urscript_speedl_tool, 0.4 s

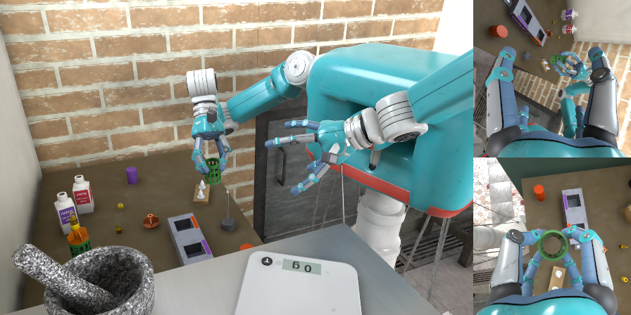R -58 429 769, 13 81 -57, -82 41 39, 39, tips 0 -25 123, 27 0 123, 0 27 123, -27 0 123. L 112 335 649, -75 54 38, -66 -59 -46, 126, tips 0 73 123, 73 0 123, 0 -73 123, -73 0 123. Base. Camera 587, 0 46 89, 100 0 0

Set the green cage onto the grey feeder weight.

speedl(in_tool([0.004, -0.086, 0.028, 0.24, -0.08, -0.31]), a=5) # right
rq_move(206) # right
set_thumb([0.000, 0.000, 0.000]) # right
set_index([0.000, 0.000, 0.000]) # right
set_middle([0.000, 0.000, 0.000]) # right
set_ring([0.000, 0.000, -0.002]) # right
speedl(in_tool([0.000, 0.000, 0.000, 0.00, 0.00, 0.00]), a=5) # left
rq_move(0) # left
set_thumb([0.000, 0.000, 0.000]) # left
set_index([0.000, 0.000, 0.000]) # left
set_middle([0.000, 0.000, 0.000]) # left
set_ring([0.000, 0.000, 0.000]) # left
set_base([0.000, 0.000, 0.000])
